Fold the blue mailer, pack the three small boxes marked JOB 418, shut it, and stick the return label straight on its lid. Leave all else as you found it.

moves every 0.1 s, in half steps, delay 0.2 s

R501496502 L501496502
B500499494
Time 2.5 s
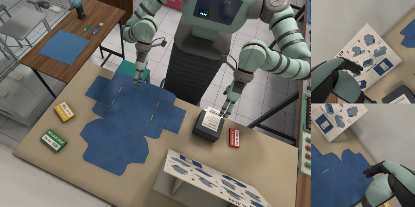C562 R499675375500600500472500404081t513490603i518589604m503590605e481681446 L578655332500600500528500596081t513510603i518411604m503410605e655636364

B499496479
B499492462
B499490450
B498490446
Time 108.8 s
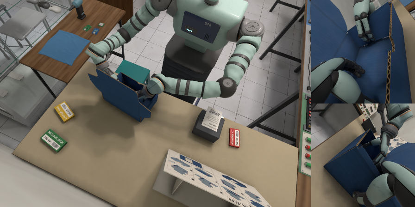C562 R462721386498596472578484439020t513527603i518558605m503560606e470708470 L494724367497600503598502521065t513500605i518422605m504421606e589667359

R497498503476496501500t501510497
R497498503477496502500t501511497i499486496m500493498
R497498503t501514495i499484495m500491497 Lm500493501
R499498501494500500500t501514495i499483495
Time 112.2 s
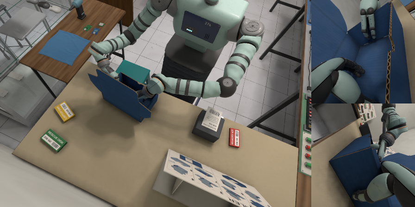C562 R462721386497587451580472446012t512527606i519551607m503552608e478715474 L494724367498600503598502521066t513500605i518422605m503421605e589667359

R497526500
Ri500495499m500495499 Lm500496501
R496524498i500495499m500495499 Lt501502500
Ri500495499m500494500
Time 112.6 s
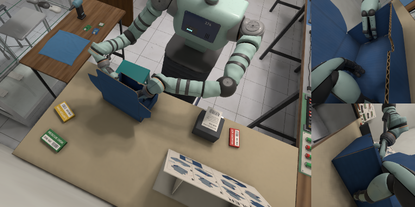C562 R462722387497587451579472446007t510527606i519546606m503548607e478715474 L494724367498600503598502521065t512499605i518422605m503420605e588667359

Ri500494498m501494499 Lt501503500m501497502
Rm501493499
Ri499494498
Lm501498501
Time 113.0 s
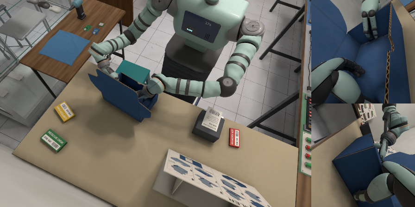C562 R462722387497588452579473446005t509527606i520544606m503546608e478715474 L494724367498600503598502521065t512499605i518422605m503420605e588667359

Lt501504500
hold
hold
Lt501504499
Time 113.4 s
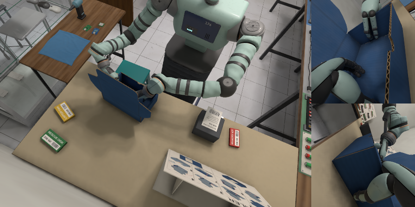C562 R462722386498588452579472446005t509527606i520544606m503546609e478715474 L494724367498600503598502521065t513499605i518422605m503420606e589667359

R496526498t501503500i499497499m500497499
R496530498t500499500i500501500m500501500 Lt500498500i500503500m500501500
R494532497 Lt500492501i500506501m500504500
Rt501499500i500502500m500502500 Lt500494501i500503501m500504500
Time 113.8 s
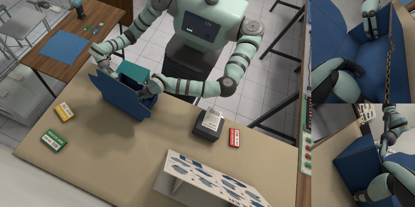C562 R462722386498588452579472446006t509526606i520544606m503546609e478715474 L494724367498600503598502521065t513499605i518422605m504420605e588667359

Rt501498500i500502500m500502500 Lt500497500m500504500
R494532497t501497500i501504500m500503500 Lt501498500i500498500m500503501
Rt502494499i500508500m501511499 Lt501499500
R494532497t502497499i499508500 Lt501500500i500497499
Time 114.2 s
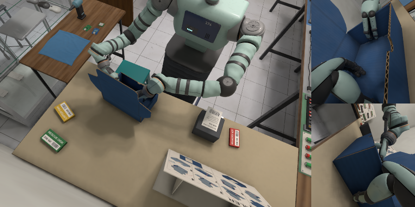C562 R462723387498588453579472446010t509524606i520546606m503548609e478715474 L494724368499600503598501521062t512498605i518426606m503420605e588667359

R494536497t502501499m501505498
R494538497i498502499m500499497 Lt501501500
Li500499500
R492536497t501502500 Lm501502500
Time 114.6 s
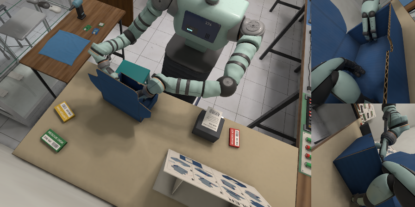C562 R462723387498588453579472445021t512522605i519554606m504557607e478715474 L494724368498600503598501521064t512498604i518423605m503420605e588667359

R492526497e521514496
R494516497
R494514497 Lm500502501
hold
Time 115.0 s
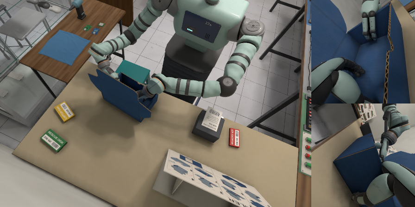C562 R462723387498589454579473445018t512524605i518554605m503555605e478715474 L494724367499600503598501521064t512498604i518423605m503420604e588667359

Li500499500
hold
R496508498500500500500t500498499i500503500m500502500
R494472497509502497500t500492499i500508500m500508500
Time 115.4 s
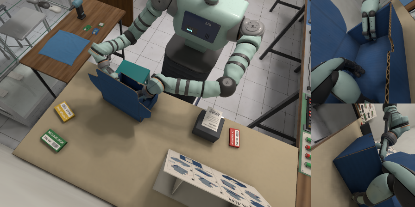C562 R462722386497588452579473446018t512524605i518554605m503555605e479716474 L494724367499600503598501521065t512499604i518422605m503421604e588667359

R493432496518506496500t500487500i500513500m500513500
R496418496526512492500t500483500i499516500m500516500
R499426499527518488500t500482500i499517500m500516500e448444483
R494446500522520482500m500511500
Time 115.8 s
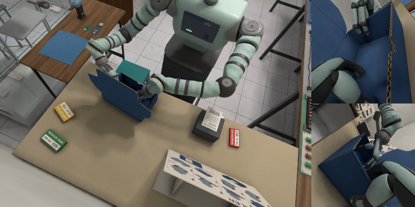C562 R461713386498593463577477440037t512515605i518564605m503565605e472710473 L493724367498600503598501521066t512501604i518422605m503423604e588667359

R487464504515520478500i500506500
R481478507509522475500
R479486507505524473500
R477492508505524473500
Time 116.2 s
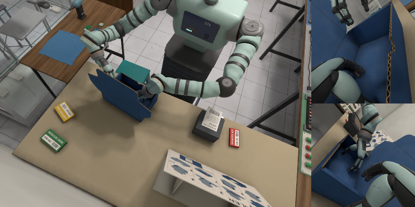C562 R459703387507597476563477426065t512500604i517578605m503578605e463700471 L493724367498600503598501521066t512501604i518422605m503422604e588667359

R477492508504524472500
R477490508504524472500
R477490508505524473500
R479492509505524473500
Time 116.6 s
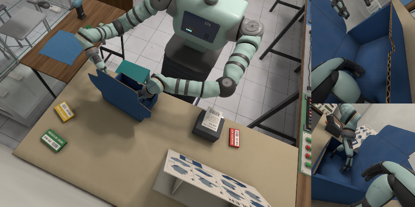C562 R454701389524594477542468415066t512499604i517579605m503578605e462699475 L493724367498600503598501521066t512501604i518422605m503422604e588667359

R479492509504524472500e503506511
R479490509504524472500e504506510
R479492509505524473500
R477492508505526473500
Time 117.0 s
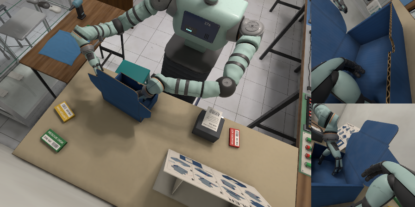C562 R450698392539588474518464408066t512499604i517579605m503578605e461700478 L493724367498600503598501521066t512501604i518422605m503422604e588667359

R477492508505526473500
R479492504505524473500
R476494495504524472500
R474496484502524470500
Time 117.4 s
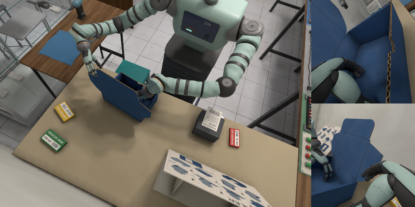C562 R445696393551580468493467406066t512499604i517579605m503578605e462700482 L493724367498600503598501521066t512501604i518422605m503422604e588667359

R474498472501524472500
R474500467502524473500
R474502467502524473500
R474500467502526473500
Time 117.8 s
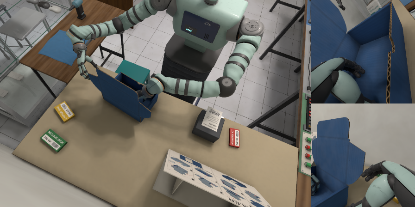C562 R439695389561567459469472409066t512499604i518579605m503578605e462700481 L493724367498600503598501521066t512501604i518422605m503422604e588667359

R474500467501526475500e506506475
R474500467499526473500e508506473
R474500467501526472500e505502476
R475500468502526473500
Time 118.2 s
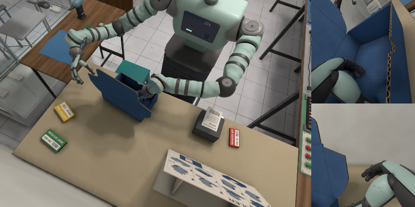C562 R433696382565554447448482417066t512499604i518579605m503578605e462700476 L493724367498600503598501521066t512501604i518422605m503422604e588667359

R477500467502524473500
R487504466501518477500
R501506463500512483500
R522508460502504490500
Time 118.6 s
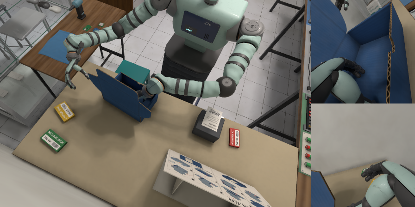C562 R427695374565541436431496428066t512499604i518579605m503578605e463700471 L493724367498600503598501521066t512501604i518422605m503422604e588667359

R538512461500496497500
R529508475
hold
hold
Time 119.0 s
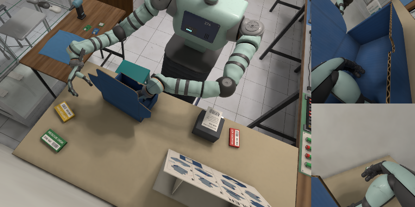C562 R432698366567537435430500428066t512499604i518579605m503578605e465701466 L493724367498600503598501521066t512501604i518422605m503422604e588666359

hold
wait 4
R515496527501504501500t500506500i500494500m500495500
R530496552501506501500
R537494550500506500500t500505500i500495500m500495500
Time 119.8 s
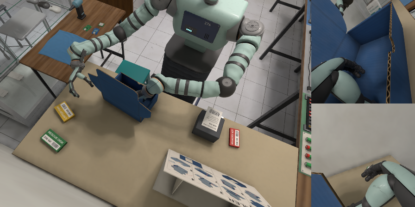C562 R433698366567537435430500428066t512499604i518579605m503578605e465702465 L493724367498600503598501521066t512501604i518422605m503422604e588667359

R537490536499504499500t501505500i500495500m500495500
R540484522t501504500i500495500m500495500e513516529
R546478511501500501500t501503500i500495500m500495500e507510519
R554474499512498510500t501503500i500495500m500495500e490492510
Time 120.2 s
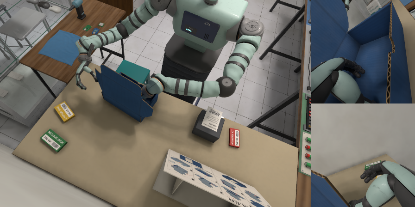C562 R440697376563537432427500432049t511511604i517572605m503572605e468707478 L493724367498600503598501521066t512501604i518422605m503423604e589667359

R557472487519494517500t502503500i500495500m500495500e476476495
R552478476514490512500t502502501i500495500m500495500e481478480
R545488469506488503500t503501501i500495500m500495500
R533492468501488501500t502501501i500495500m500495500
